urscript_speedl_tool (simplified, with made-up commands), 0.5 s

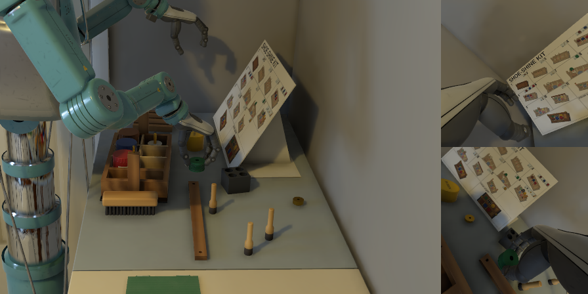R -23 707 1469, 0 100 0, 95 0 31, 31, tips 15 25 124, 24 71 125, 7 70 125. L -57 535 1880, 28 96 11, -89 30 -35, 55, tips 16 -11 124, 24 -82 125, 6 -81 125. Base. Camera 800, 2 41 91, 100 -5 0

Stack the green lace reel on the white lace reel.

right: speedl(in_tool([0.203, -0.087, -0.037, -0.01, 0.02, -0.44]), a=5)
right: rq_move(212)
right: set_thumb([0.000, 0.000, 0.000])
right: set_index([0.000, 0.000, 0.000])
right: set_middle([0.000, 0.000, 0.000])
left: speedl(in_tool([0.000, 0.000, 0.000, 0.00, 0.00, 0.00]), a=5)
left: rq_move(109)
left: set_thumb([0.000, 0.000, 0.000])
left: set_index([0.000, 0.000, 0.000])
left: set_middle([0.000, 0.000, 0.000])
set_base([0.000, 0.000, 0.000])
